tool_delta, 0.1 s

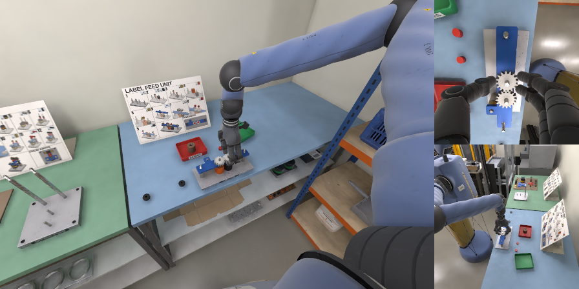R 49 573 521, 0 100 -1, 41 0 -91, 40, tips 0 -32 176, 15 30 178, -15 30 178. Base. Camera 673, 0 70 72, 100 0 0

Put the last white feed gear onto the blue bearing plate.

R500500500500500500485t500504499i500496499m500496499 B500500500
